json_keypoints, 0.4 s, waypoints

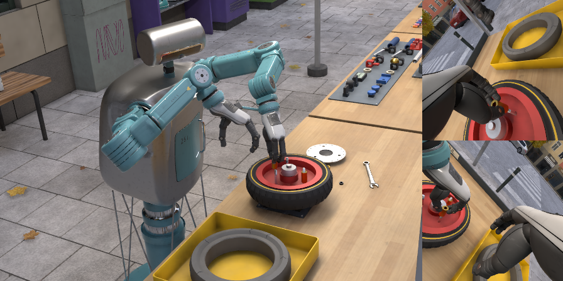R 447 -263 273, -1 0 -100, 100 0 -1, 75, tips 15 2 124, 21 92 125, 4 92 125. L 509 -135 172, -1 0 -100, -69 73 0, 11, tips 15 -31 124, 21 -57 125, 4 -57 126. Base. Camera 1018 -1639 1020, -39 81 -44, 92 39 -8
{"right": {"points": [447.9, -262.5, 392.5, 399.7, -262.6, 272.8, 494.6, -262.6, 272.2], "thumb": [15.2, 1.6, 124.1], "index": [21.1, 91.5, 125.5], "middle": [4.1, 91.6, 125.0]}, "left": {"points": [509.2, -134.4, 292.2, 498.1, -123.6, 172.2, 519.1, -145.8, 172.2], "thumb": [15.5, -31.2, 124.2], "index": [20.9, -56.7, 125.0], "middle": [4.3, -56.8, 126.1]}, "base": [0.0, 0.0, 0.000]}

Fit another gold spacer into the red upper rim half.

{"right": {"points": [447.8, -262.5, 392.4, 399.7, -262.5, 272.7, 494.4, -262.6, 272.1], "thumb": [15.1, 2.0, 124.2], "index": [21.1, 92.3, 125.7], "middle": [4.1, 91.8, 125.0]}, "left": {"points": [509.1, -134.8, 276.5, 502.2, -127.1, 156.6, 516.0, -141.5, 156.5], "thumb": [15.5, -38.6, 122.1], "index": [20.7, -53.7, 124.0], "middle": [4.6, -51.8, 124.0]}, "base": [0.2, -0.1, 0.000]}
